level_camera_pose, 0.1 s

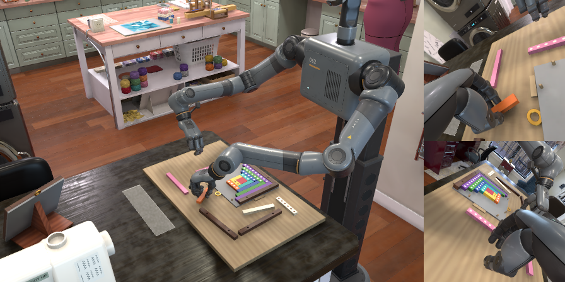R -90 924 1447, 1 100 -3, 48 -3 -88, 23, tips 16 27 124, 25 67 124, 6 67 124, -13 40 67. L -54 950 1181, -3 100 2, 91 4 -42, 13, tips 17 -32 123, 25 -61 125, 6 -61 124, -13 -40 63. Base. Camera 997, -1 52 85, 100 2 0
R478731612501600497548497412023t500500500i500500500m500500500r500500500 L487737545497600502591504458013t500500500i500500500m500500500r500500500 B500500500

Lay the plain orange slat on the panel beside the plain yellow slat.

L490734549497600502587504451000t501491497i499506498m500504499r500500498
